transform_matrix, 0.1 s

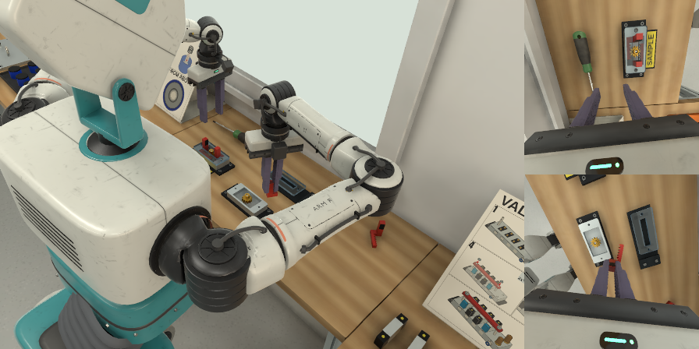R 446 -34 89, 0 0 -100, 84 -54 0, 13. L 567 294 93, 0 0 -100, -100 4 0, 52. Base. Camera -213 -504 844, 60 45 -66, 64 -77 6
right matrix: 0.544 0.839 -0.001 0.446 0.839 -0.544 -0.003 -0.034 -0.004 0.001 -1.000 0.089; gripper: 0.013
left matrix: -0.042 -0.999 0.001 0.567 -0.999 0.042 -0.003 0.294 0.003 -0.001 -1.000 0.093; gripper: 0.052
base: 0.000 0.000 0.000

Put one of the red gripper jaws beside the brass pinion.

right matrix: 0.216 0.976 0.000 0.427 0.976 -0.216 -0.004 -0.012 -0.004 0.001 -1.000 0.075; gripper: 0.000
left matrix: -0.042 -0.999 0.002 0.567 -0.999 0.042 -0.004 0.294 0.004 -0.002 -1.000 0.094
